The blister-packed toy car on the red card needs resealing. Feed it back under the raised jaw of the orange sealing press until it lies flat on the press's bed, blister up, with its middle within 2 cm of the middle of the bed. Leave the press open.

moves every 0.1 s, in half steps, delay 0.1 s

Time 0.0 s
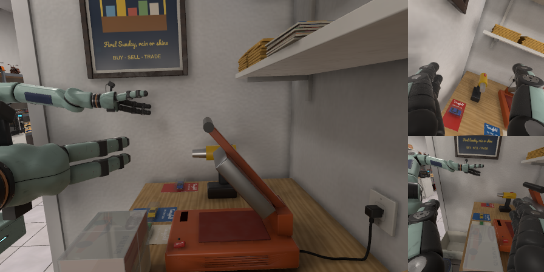C510 R441524354493507599600500507152t500408677i515590678m485590678e375467277 L438507514599507514515461409153t500592677i515409678m485409678e281493504

hold
L502504496506500502500t500496500i500504500m500504500
L505512488515500507500t500493500i500508500m500508500
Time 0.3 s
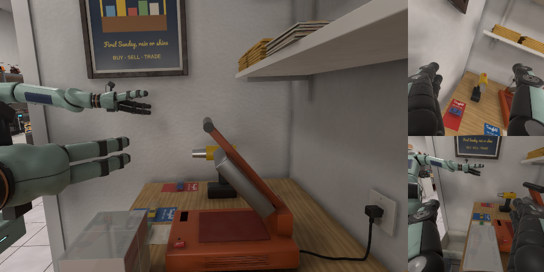C510 R441524354493507599600500507152t500408677i515590678m485590678e375467277 L438508513599508514516464408153t500590677i515412678m485412678e281493504

L509522481527502512500t500490500i500510500m500510500
L512526477541502517500t500489500i500510500m500510500
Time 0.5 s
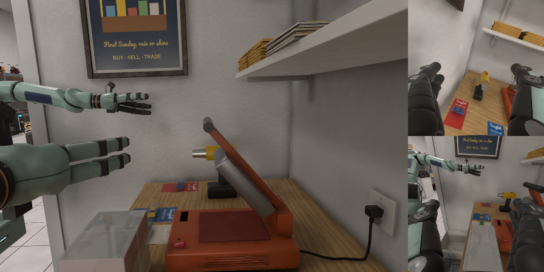C510 R441524354493507599600500507152t500408677i515590678m485590678e375467277 L439511511598511514516476404143t500583677i515419678m485419678e283489503

L514532475550504521500t500490500i500510500m500510500
L514536473556506524500t500492500i500511500m500511500
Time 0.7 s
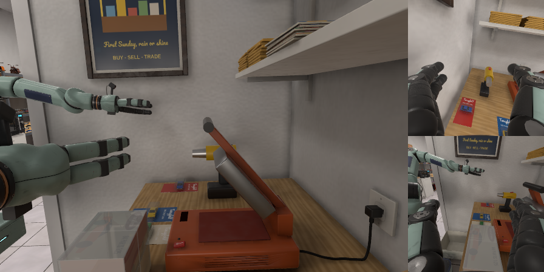C510 R441524354493507599600500507152t500408677i515590678m485590678e375467277 L441514509598515515516491402133t500578677i515423678m485423678e286482499

L516538475558506526500t500494500i500511500m500511500
L516538475558508528500t500495500i500504500m500504500
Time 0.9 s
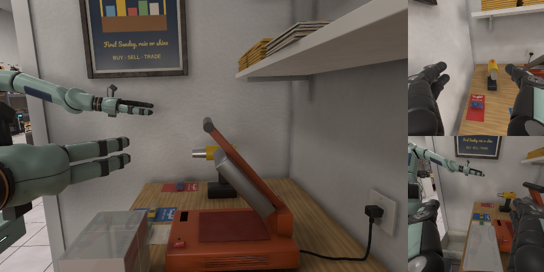C510 R441524354493507599600500507152t500408677i515590678m485590678e375467277 L442518506596521517514514402122t500574677i515430678m485430678e291474493

L516540475558512528500t500494500i500504500m500504500
L517542479558514528500t500502500
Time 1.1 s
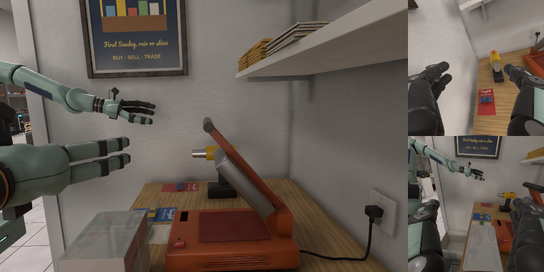C510 R441524354493507599600500507152t500408677i515590678m485590678e375467277 L444523503594528518505542409115t500570677i515432678m485432678e297467487

L515542483558514528500t500491501i500512500m500512500
L517544485556516528500t500501500i500502500m500502500
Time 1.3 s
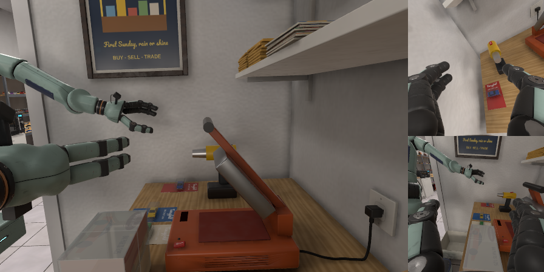C510 R441524354493507599600500507152t500408677i515590678m485590678e375467277 L445527502593533519497556417114t500571677i515435678m485435678e304461481

L517546485554520528500t500497499
L517546489554522528500t500500499
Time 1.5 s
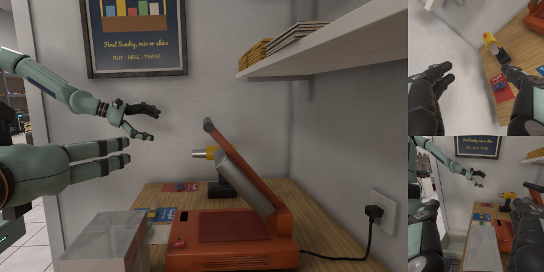C510 R441524354493507599600500507152t500408677i515590678m485590678e375467277 L448533499590540520481574436110t500568677i515436678m485436678e311456476

L516548495554524528500
L516548497554526530500
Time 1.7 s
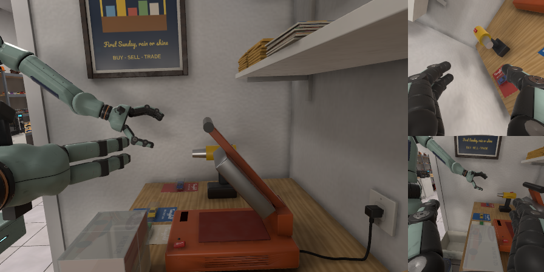C510 R441524354493507599600500507152t500408677i515590678m485590678e375467277 L449539499587545520468583455110t500567677i515435678m485435678e318454472

L516548499552528528500
L516550503550530529500i500499500
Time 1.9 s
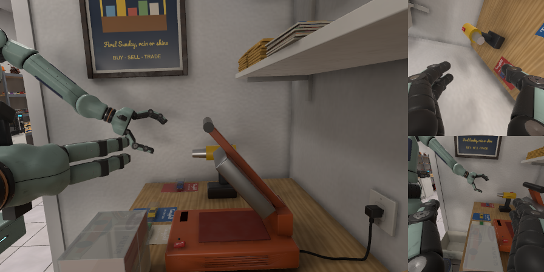C510 R441524354493507599600500507152t500408677i515590678m485590678e375467277 L451543499585549520458586470110t500567677i515435678m485435678e325452468

L515548507548532527500m500499500
L513546509544532525500
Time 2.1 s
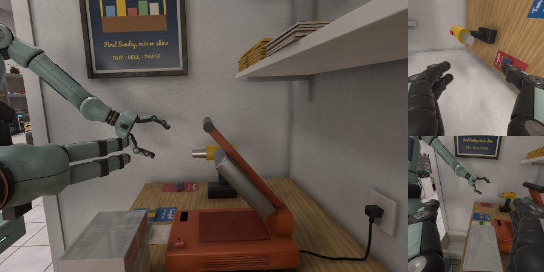C510 R441524354493507599600500507152t500408677i515590678m485590678e375467277 L452548499582554520447584492110t500567677i515435678m485435678e333451465

L511544513542532523500
L511544515542534523500
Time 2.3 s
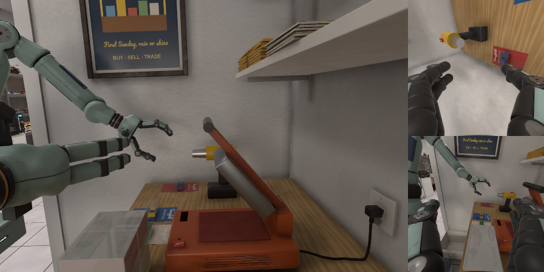C510 R441524354493507599600500507152t500408677i515590678m485590678e375467277 L454553501579558519440579512110t500567677i515435678m485435678e340451462

L513544517542538523500
L513544519540540523500
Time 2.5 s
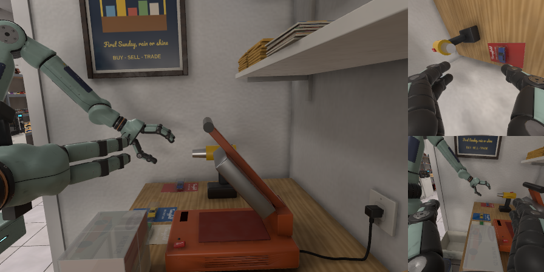C510 R441524354493507599600500507152t500408677i515590678m485590678e375467277 L455560503576563516436567538110t500567677i515435678m485435678e346452461

L512544523540542523500
L510544525540546521500
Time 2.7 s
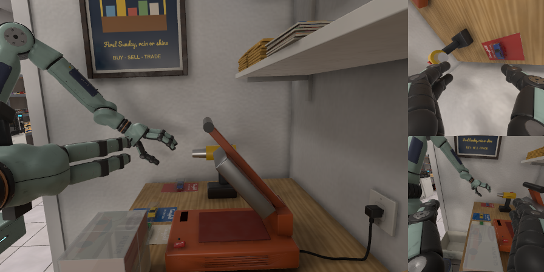C510 R441524354493507599600500507152t500408677i515590678m485590678e375467277 L456563505574566515438558553110t500567677i515435678m485435678e352454462

L510546525539548519500
L510546527537550519500
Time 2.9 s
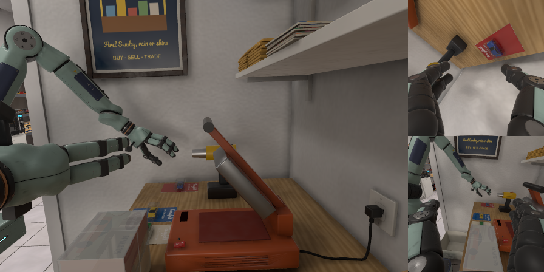C510 R441524354493507599600500507152t500408677i515590678m485590678e375467277 L458570508570570511448540575110t500567677i515435678m485435678e358457462

L510544531537552519500e566530497
L510544531537552517500
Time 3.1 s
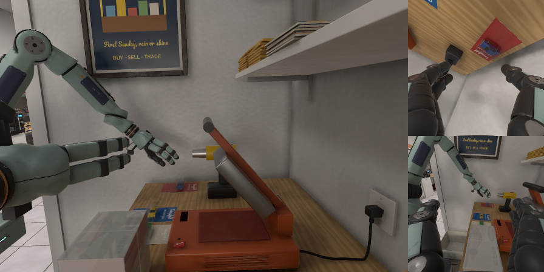C510 R441524354493507599600500507152t500408677i515590678m485590678e375467277 L458573511568573508458529586110t500567677i515435678m485435678e365460462

L512544529535554514500
L512544529531550512500
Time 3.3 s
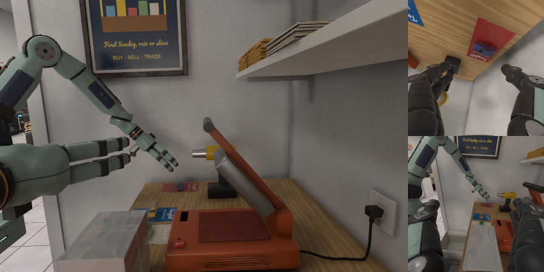C510 R441524354493507599600500507152t500408677i515590678m485590678e375467277 L460580515564577504480512597110t500567677i515435678m485435678e371464463

L512544527525544510500
L513540519517530507500
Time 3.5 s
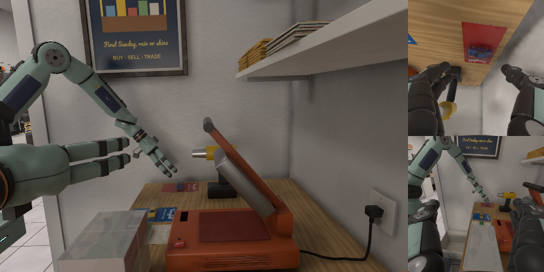C510 R441524354493507599600500507152t500408677i515590678m485590678e375467277 L461585518561579501495503600110t500567677i515435678m485435678e377469465

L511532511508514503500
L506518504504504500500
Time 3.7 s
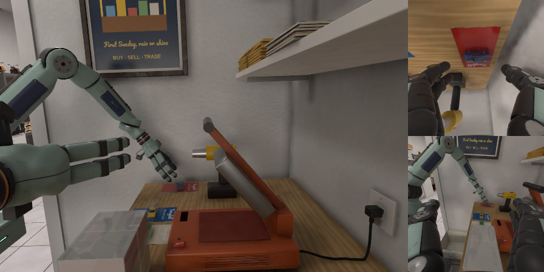C510 R441524354493507599600500507152t500408677i515590678m485590678e375467277 L462588518560580500499501600110t500567677i515435678m485435678e380472466

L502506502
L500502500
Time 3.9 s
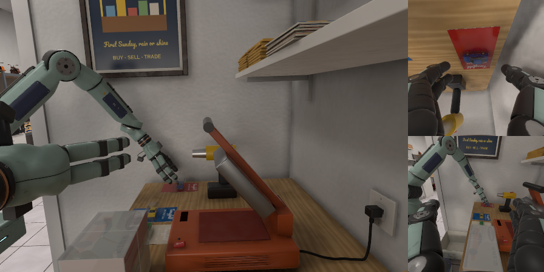C510 R441524354493507599600500507152t500408677i515590678m485590678e375467277 L462588519561579500499500600110t500567677i515435678m485435678e381473466

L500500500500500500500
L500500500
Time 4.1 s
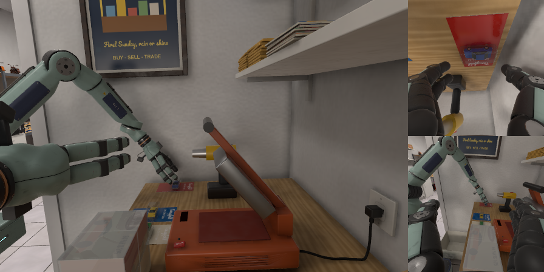C510 R441524354493507599600500507152t500408677i515590678m485590678e375467277 L462588518561579500499500600110t500567677i515435678m485435678e381473466

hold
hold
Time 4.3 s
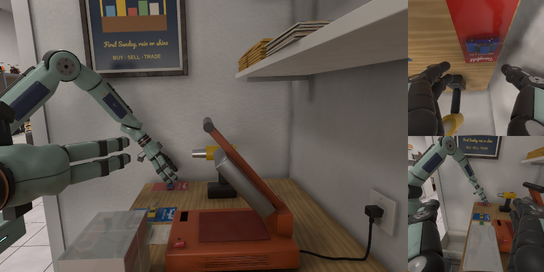C510 R441524354493507599600500507152t500408677i515590678m485590678e375467277 L462588519561579500499500600110t500567677i515435678m485435678e381473466

hold
L482498505500498500500t500498500i500501500m500501500
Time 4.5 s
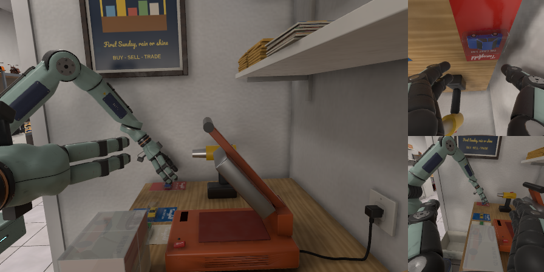C510 R441524354493507599600500507152t500408677i515590678m485590678e375467277 L462588519561579500499500600110t500567677i515435678m485435678e381473466

L465496510500496500500t500497500
L453496517500494500500t500489500i500507500m500507500
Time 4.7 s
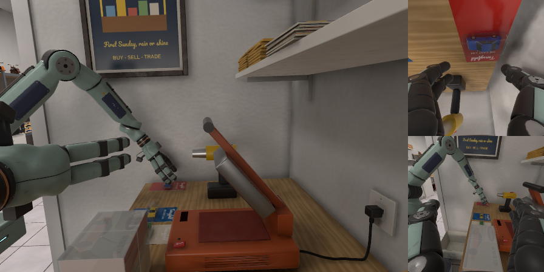C510 R441524354492507599600500508152t500408677i515590678m485590678e375467277 L459588520561579501498500600108t500566677i515435678m485435678e379471467

L451500517500494500500t500499500i500502500m500502500
L463512515500496500500t500494500i500505500m500505500
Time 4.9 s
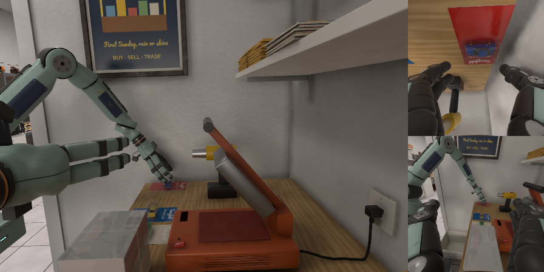C510 R441524354492507599600500508152t500408677i515590678m485590678e375467277 L454588522561579503495500600099t500560677i515439678m485439678e376470468

L479526509500496500500t500505500i500498500m500498500
L498540504
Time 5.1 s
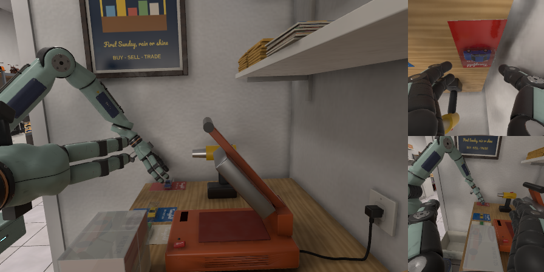C510 R441524354492507599600500507152t500408677i515590678m485590678e375467277 L451592523561579504494500600101t500562677i515439678m485439678e375470470

L510544501
L512534499
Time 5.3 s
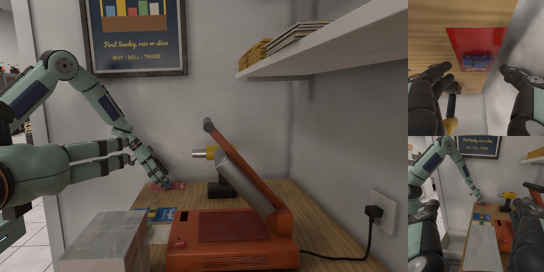C510 R441524354493507599600500507152t500408677i515590678m485590678e375467277 L452595523561579504494500600105t500564677i515437678m485437678e378473471

L506524500
L504510500
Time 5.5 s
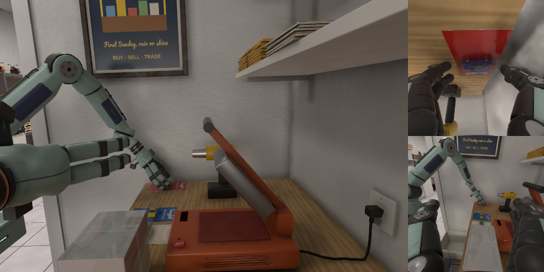C510 R441524354493507599600500507152t500408677i515590678m485590678e375467277 L453598523561579504494500600105t500565677i515437678m485437678e380475472

hold
L500500500
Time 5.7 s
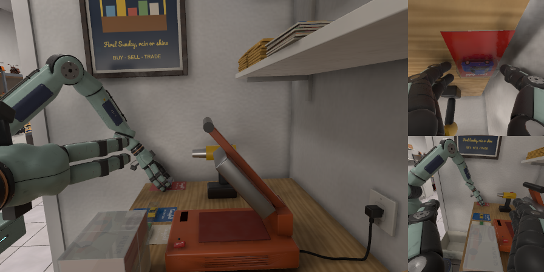C510 R441524354493507599600500507152t500408677i515590678m485590678e375467277 L453598523561579504494500600105t500565677i515437678m485437678e380475472

hold
Lt500496500i500501500m500501500
Lt500493500i500504500m500504500
hold
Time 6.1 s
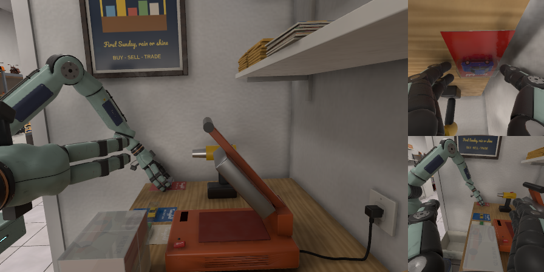C510 R441524354493507599600500507152t500408677i515590678m485590678e375467277 L453598523561579504494500600099t500560677i515439678m485439678e380475472

Lt500497500i500504500m500504500
Li500504500m500504500
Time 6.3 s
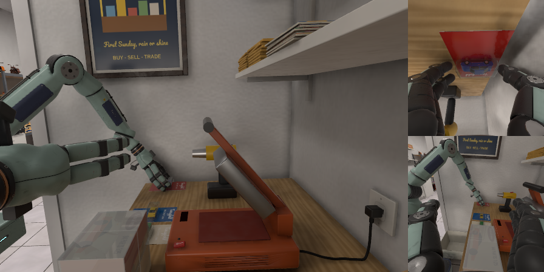C510 R441524354493507599600500507152t500408677i515590678m485590678e375467277 L453598523561579504494500600096t500559677i515441678m485441678e380475472

Li500504500m500504500
Lt500499500i500504500m500504500
Lt500497500i500505500m500505500
Li500505500
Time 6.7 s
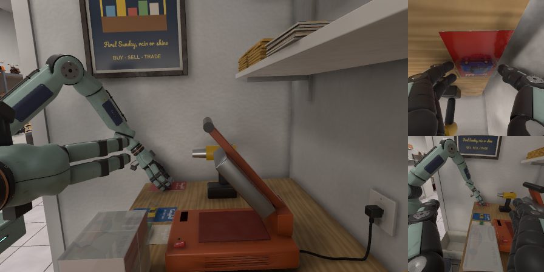C510 R441524354493507599600500507152t500408677i515590678m485590678e375467277 L453598523561579504494500600092t500559677i515444678m485444678e380475472

Lt500497500i500505500m500505500
Lt500502500i500505500m500499500
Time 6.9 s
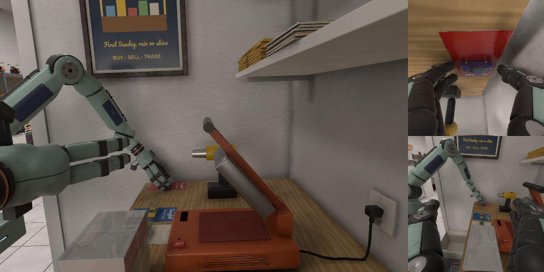C510 R441524354493507599600500507152t500408677i515590678m485590678e375467277 L453598523561579504494500600089t500557677i515447678m485446678e380475472

Lt500501500i500500499m500500499
Lt500495500i500503500m500504500
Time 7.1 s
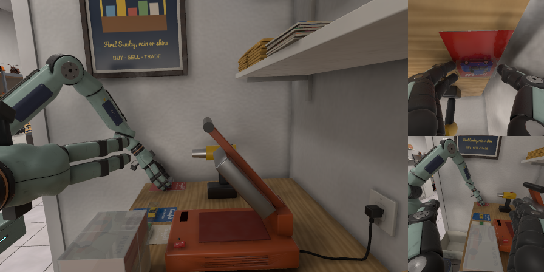C510 R441524354493507599600500507152t500408677i515590678m485590678e375467277 L453598523561579504494500600090t500559677i515448678m485446678e380475472

Lt500487499i500506499m500509499
L500498500t500484499i500510500m500511500
L500486498
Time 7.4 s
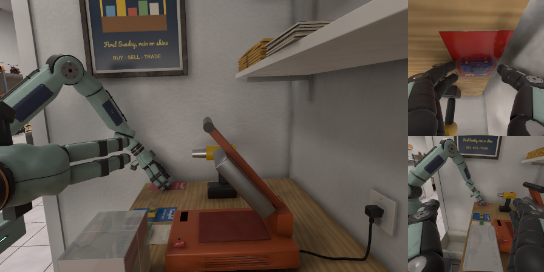C510 R441524354493507599600500507152t500408677i515590678m485590678e375467277 L453598523561579504494500600086t500556677i515448678m485447678e380475472

L504470494t500485499i500513499m500513499
L510452477
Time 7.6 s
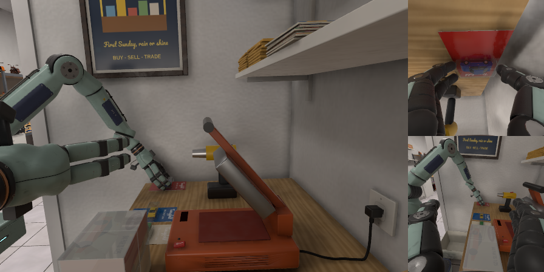C510 R441524354493507599600500507152t500408677i515590678m485590678e375467277 L453597523561579504494500600085t500555677i515448678m485447678e379474471

L517440459t500485499
L528440436e480460449
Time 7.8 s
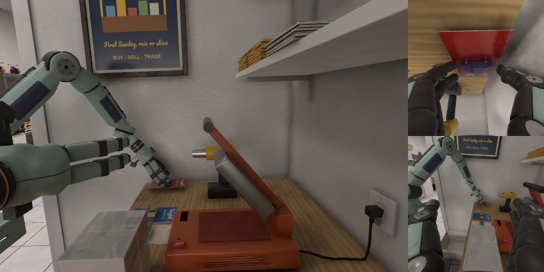C510 R441524354492507599600500508152t500408677i515590678m485590678e375467277 L455591520561579504494500600085t500556677i515449678m485448678e376469467

L537446419500500502500e486464441
L542458407498500504500
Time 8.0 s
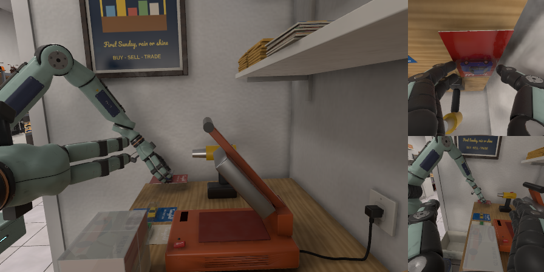C510 R441524354492507599600500508152t500408677i515590678m485590678e375467277 L458585512561579504494500600085t500556677i515449678m485448678e374465461

L541466403500498504500
L543472401500498504500
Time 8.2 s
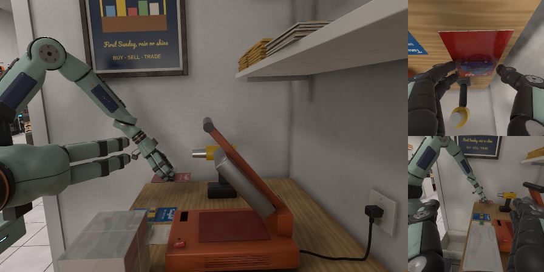C510 R441524354492507599600500508152t500408677i515590678m485590678e375467277 L462580502560580504493500600085t500556677i515449678m485448678e373462455

L543476399500500504500
L543480399
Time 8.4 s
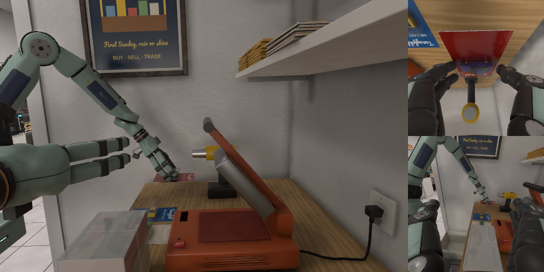C510 R441524354492507599600500508152t500408677i515590678m485590678e375467277 L468577488558581504493500600085t500556677i515449678m485448678e374461447

L541484399500500502500
L539490399
